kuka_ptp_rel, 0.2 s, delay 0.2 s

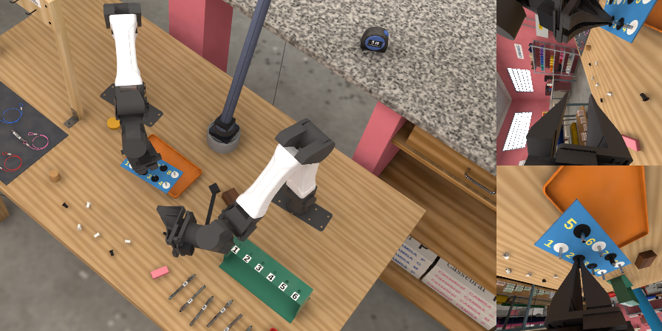R joints 42 -6 121 46 81 -15, 257 -99 77, 14 34 -93, -86 51 6, 4. L joints 15 4 134 -20 33 66, 361 49 143, 25 -93 -26, -8 25 -96, 36. Camera 929 503 1534, -49 -22 -84, -54 84 10

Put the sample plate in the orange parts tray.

R: PTP_REL {A1 5.23, A2 -3.50, A3 4.75, A4 -1.76, A5 3.91, A6 6.37}
R: GRIP(0.0)
L: PTP_REL {A1 -0.17, A2 -0.74, A3 0.00, A4 1.00, A5 0.00, A6 -0.62}
